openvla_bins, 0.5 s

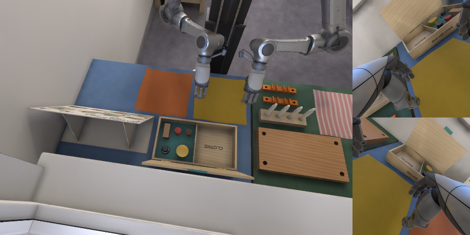R 130 -141 1006, -1 41 91, -14 90 -40, 62, tips 12 12 134, 25 90 135, 7 90 135, -11 91 132. L 339 -113 994, 0 41 91, 15 -90 41, 51, tips 13 -17 134, 25 -84 135, 6 -84 135, -11 -85 132. Base. Camera 926, 1 -42 -91

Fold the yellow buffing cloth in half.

127 145 164 127 128 128 120 128 127 128 128 125 128 128 124 128 128 128 128 127 145 165 128 128 128 125 128 128 128 128 128 128 128 128 128 128 128 128 128 128 128
